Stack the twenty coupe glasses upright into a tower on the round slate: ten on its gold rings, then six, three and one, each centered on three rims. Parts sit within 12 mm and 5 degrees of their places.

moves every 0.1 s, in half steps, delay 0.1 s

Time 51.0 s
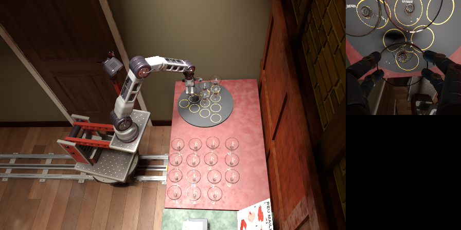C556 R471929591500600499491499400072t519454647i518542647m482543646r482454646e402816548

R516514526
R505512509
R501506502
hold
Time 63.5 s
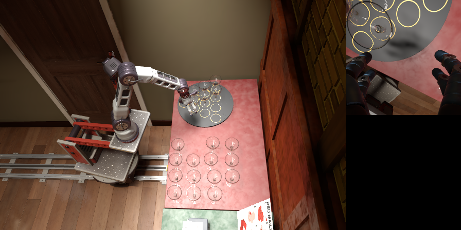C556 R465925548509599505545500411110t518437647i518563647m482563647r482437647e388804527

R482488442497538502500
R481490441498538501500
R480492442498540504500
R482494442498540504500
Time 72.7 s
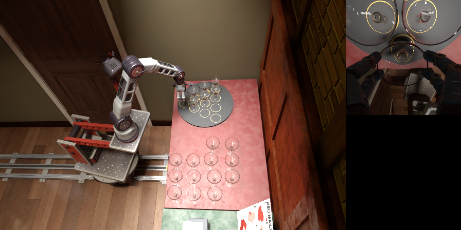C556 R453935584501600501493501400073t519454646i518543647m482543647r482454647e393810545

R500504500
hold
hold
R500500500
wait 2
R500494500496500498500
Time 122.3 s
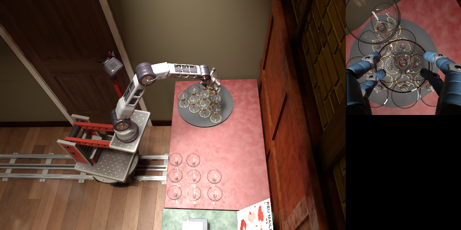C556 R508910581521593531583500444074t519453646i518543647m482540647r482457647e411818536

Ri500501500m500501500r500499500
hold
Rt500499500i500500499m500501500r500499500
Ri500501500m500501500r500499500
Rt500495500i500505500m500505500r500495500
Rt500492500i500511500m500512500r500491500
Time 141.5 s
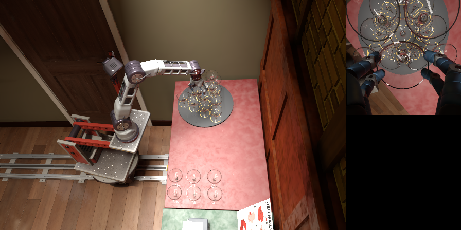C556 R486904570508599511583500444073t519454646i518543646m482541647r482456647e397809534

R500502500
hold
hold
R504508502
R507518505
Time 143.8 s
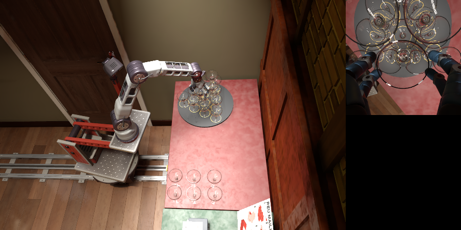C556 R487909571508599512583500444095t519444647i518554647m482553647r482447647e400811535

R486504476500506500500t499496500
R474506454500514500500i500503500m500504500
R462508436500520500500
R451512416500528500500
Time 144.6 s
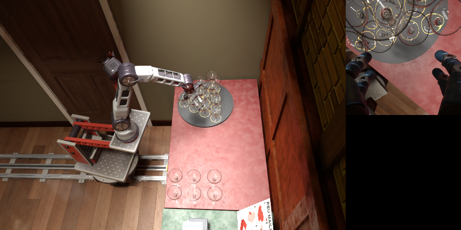C556 R475913550511599510568500427111t518436647i518563647m482564647r482437646e387804525

R453516399500542500500
R460514401498542501500
R464514401498542501500
R470516404498540501500
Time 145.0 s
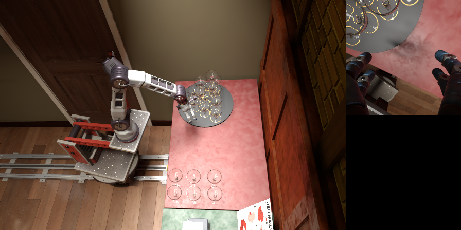C556 R464916527513599506541501409111t518436647i518563647m482564647r482437646e378801519

R474516403498542501500
R477514403497542500500
R477514403497542500500
R477514403498542501500
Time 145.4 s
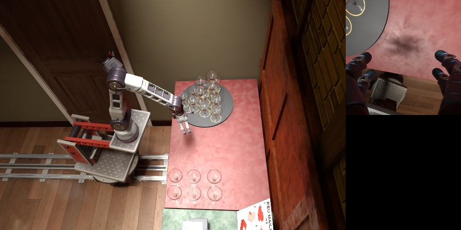C556 R458919507514599502513501401111t518436647i518563647m482564647r482437646e375800515

R478516402498542501500
R478514402498540501500
R478514402499540498500
R479514399499542498500
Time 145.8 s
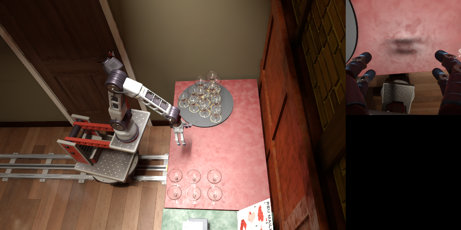C556 R454922490514599499487500401111t518436647i518563647m482564647r482437646e375800510

R478516398498542501500
R476516396498542501500
R477516393498542501500
R476516389497540500500
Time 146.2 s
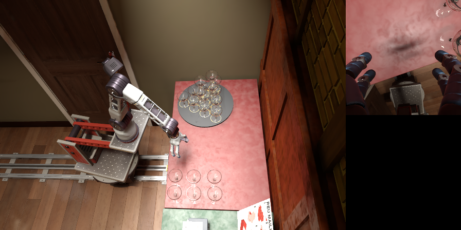C556 R449925467513599495456501410111t518436647i518563647m482564647r482437646e378802503

R476518386498540501500
R474518387498538501500
R477516391498534501500
R479514407497528500500
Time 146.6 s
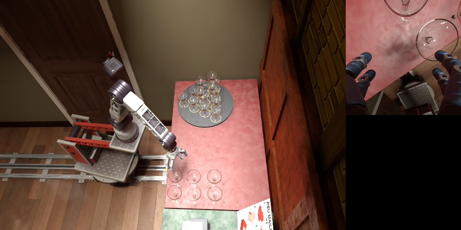C556 R444929444510599492433501426111t518436647i518563647m482564647r482437646e382805493

R484512426497520500500
R489508450497512500500
R492504468498508501500
R496502485
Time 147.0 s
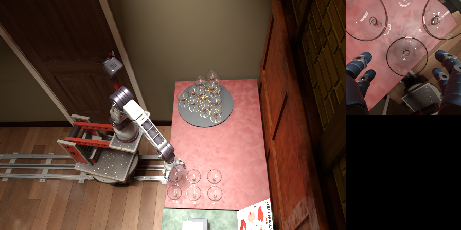C556 R440931428509599489422500437111t518436647i518563647m482564647r482437646e384808485

hold
R501500502
hold
Rt500501500r500501500
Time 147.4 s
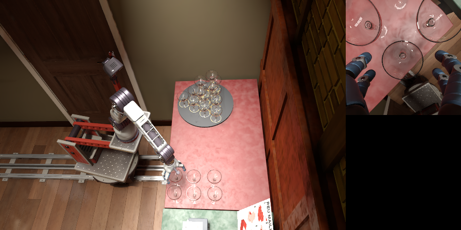C556 R440932426508599489421500438111t518436647i518563647m482564647r482437646e384808484

R500508500t500506500i500497500m500497500r500504500
R500520503t500509500i500493500m500493500r500508500
R500530503t500511500i500490500m500490500r500510500
R500532503t500508500i500489500m500489500r500511500
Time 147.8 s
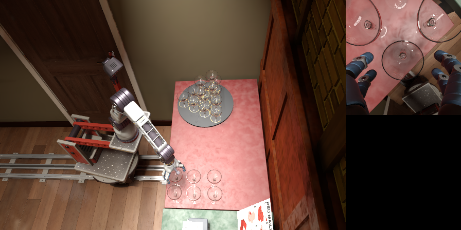C556 R440933427508599489421500438103t518442647i518561647m482561647r482440646e385809483

R498528501t500505500i500488500m500489500r500512500
R500522500t500504500i500488500m500489500r500512500
R500512500t500504500i500490500m500489500r500506500
R500506500t500506500i500501500m500495500r500501500
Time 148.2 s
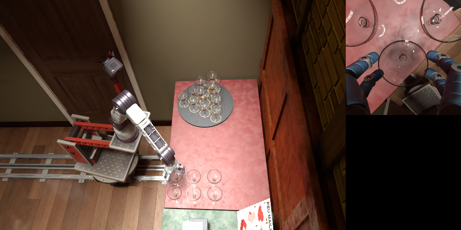C556 R439939427508599489421500438081t518450647i518547647m482548647r482454646e387810481

Rt500507500i500502500m500500499
Rt500499500i500495500m500496500r500505500
Rt500502500i500487499m500488499r500512499
Rt500507500i500480498m500480498r500518498
Rt500510500m500481498r500519498
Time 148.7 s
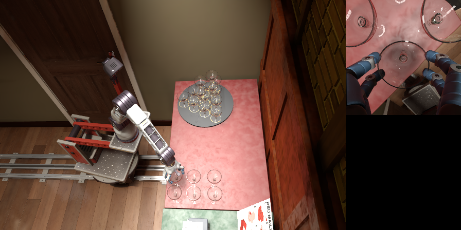C556 R440939427508599489421500438077t518453647i518546647m482545646r482455646e387811481

R500498500i500484499
R500486500
R501472502m500484498
R503452510500498500500
R502440529500496500500
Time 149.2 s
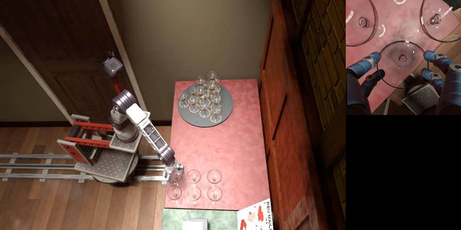C556 R439938427508599489421500438074t518453647i518543647m482542646r482456646e386810482

R504444563500492500500
R506458595502488499500
R508468613502486499500
R508470616500486500500
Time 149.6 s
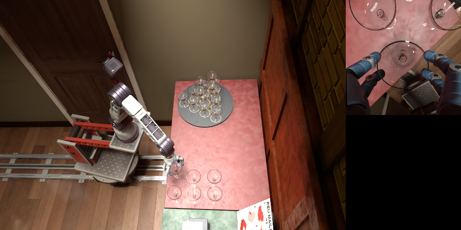C556 R441927439509599489425500434074t518453647i518544647m482542646r482456646e380805492

R508474616500484500500
R508476616501482502500
R508476616503482500500
R509476618503482500500
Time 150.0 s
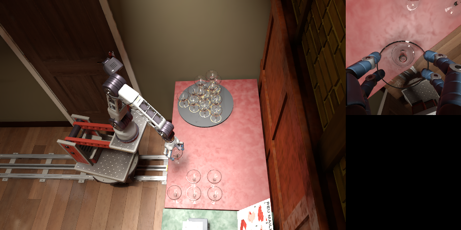C556 R442922462510599490432499426074t518453647i518544647m482542646r482456646e372800505

R509476618502482499500
R509476618502480499500
R508476616502480499500
R508476616501480502500
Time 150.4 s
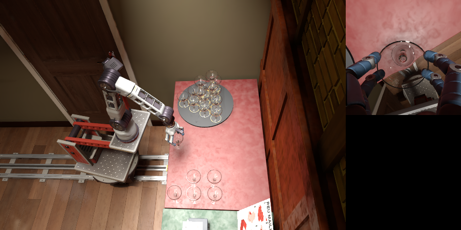C556 R444917486512599491442500418074t518453647i518543647m482542646r482456646e365798513

R509478618501480502500
R511478617503480500500
R511476617503480500500
R514476617503478500500
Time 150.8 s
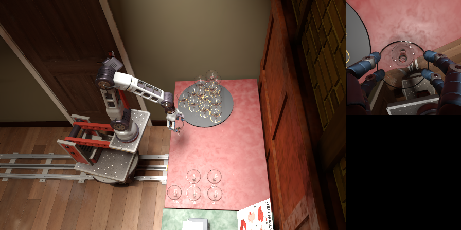C556 R445913506512599492453499412074t518453647i518543647m482542646r482456646e360798517

R516478617502478499500
R519478618502480499500
R525476615503482500500
R532476615503482500500
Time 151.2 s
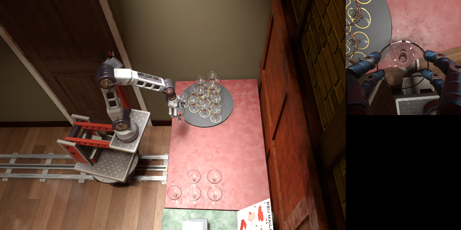C556 R448908532514599494467499405074t518453647i518543647m482542646r482456646e361798520

R538478613503482500500
R540478611500482500500
R541480610500482500500
R543480612503484500500
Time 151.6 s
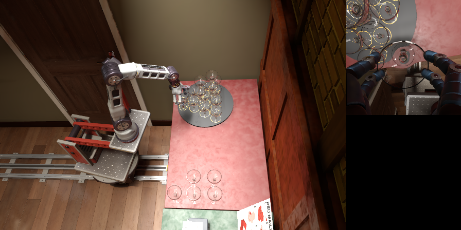C556 R455903555514599496479499402074t518453647i518543647m482542646r482456646e369799525

R541482610503486500500
R538486603502486499500
R529504579502488499500
R520522551
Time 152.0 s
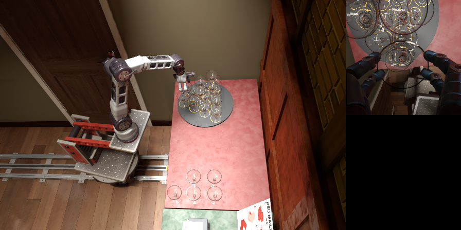C556 R463900577514599498490499401074t518453647i518543647m482542646r482456646e379803534

R510530523
R503524508500498500500
R500514500
hold
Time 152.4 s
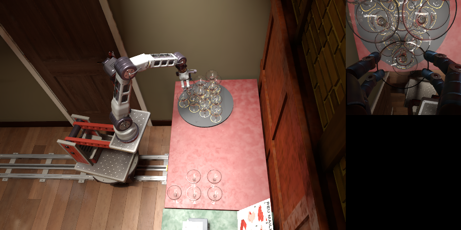C556 R466904584514599499493500400074t518453647i518543647m482542646r482456646e384805539

hold
hold
R502508499
R503516500
R503520500
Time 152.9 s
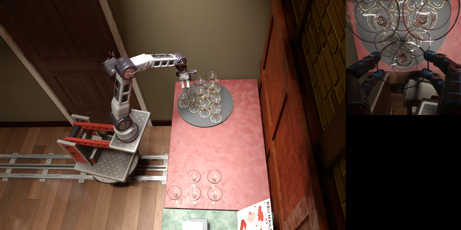C556 R466906584514599499494500400074t518453647i518543647m482542646r482456646e385805539

R501514502
hold
hold
hold
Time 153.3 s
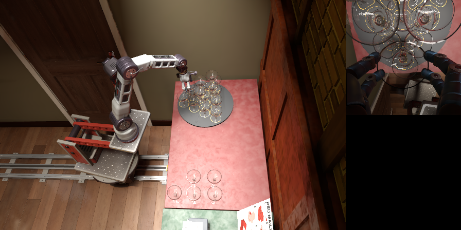C556 R466909584514599499494500400074t518453647i518543647m482542646r482456646e386806540

R500502500t500505500i500492500m500492500r500510500
Rt500500499i500499500m500499500r500501500
Rt500499500i500501500m500501500r500499500
Rt500499500
Ri500501500m500501500r500499500
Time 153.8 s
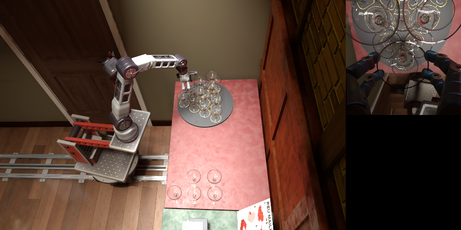C556 R466909584514599499494500400077t518452646i518545647m482543646r482454646e386806540

Rt500499500i500501500r500499500
Rt500495500i500505500m500505500r500495500
Rt500491500i500511500m500512500r500490500
Rt500489500i500512500m500514500r500488500
Rt500490500i500512500m500513500r500489500
R499488498t500492500i500509500m500510500r500491500
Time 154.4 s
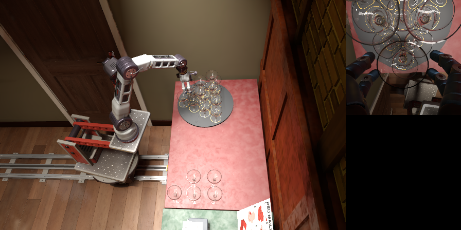C556 R466909584514599499494500400099t518441647i518556647m482556647r482444646e386806540

R500474497500498500500t500496500
R503454490500496500500t500499500
R507446477500492500500
R514456440500488500500
